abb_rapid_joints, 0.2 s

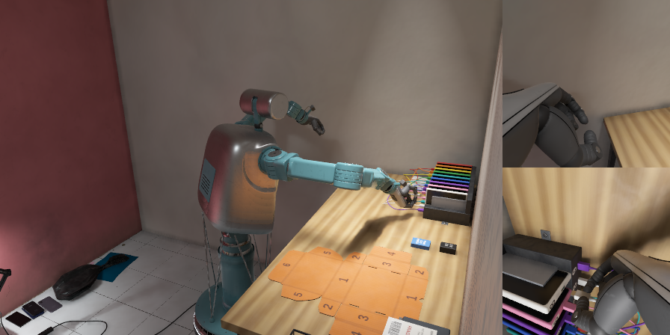R joints 119 66 -121 103 -143 34 70, 688 -382 86, 100 3 0, 0 0 -100, 2, tips 18 34 106, 18 57 108, 7 45 63. L joints 128 39 -85 130 -116 102 -32, 536 126 249, 47 -39 -79, -64 -76 0, 6, tips 18 -32 107, 18 -62 108, 6 -43 74. Torso joints 154. Base. Camera -481 -1618 804, 32 89 -34, 93 -35 -5
T_ROB_R: MoveAbsJ [118.6,65.7,-121.0,103.5,-142.7,34.3,70.2], vmax, fine, tool0;
T_ROB_R: g_MoveTo 2.4;
T_ROB_R: Set_thumb [18.3,34.0,106.1];
T_ROB_R: Set_index [18.4,57.3,108.0];
T_ROB_R: Set_middle [6.5,45.4,62.5];
T_ROB_L: MoveAbsJ [128.2,39.1,-85.5,130.2,-116.0,101.9,-31.7], vmax, fine, tool0;
T_ROB_L: g_MoveTo 5.8;
T_ROB_L: Set_thumb [18.0,-32.0,106.5];
T_ROB_L: Set_index [18.1,-62.1,108.3];
T_ROB_L: Set_middle [6.3,-43.5,74.0];
Set_torso [154.4];
Set_base [0.0,0.0,0.0];

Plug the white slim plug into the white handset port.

T_ROB_R: MoveAbsJ [118.3,65.1,-121.0,101.9,-141.9,33.5,69.5], vmax, fine, tool0;
T_ROB_R: g_MoveTo 0.3;
T_ROB_R: Set_thumb [18.3,37.0,105.1];
T_ROB_R: Set_index [19.4,53.8,106.0];
T_ROB_R: Set_middle [6.5,45.4,62.4];
T_ROB_L: g_MoveTo 5.5;
T_ROB_L: Set_thumb [17.9,-32.3,106.4];
T_ROB_L: Set_index [18.1,-61.8,108.1];
T_ROB_L: Set_middle [6.2,-43.7,74.7];
Set_base [0.2,-0.2,0.0];
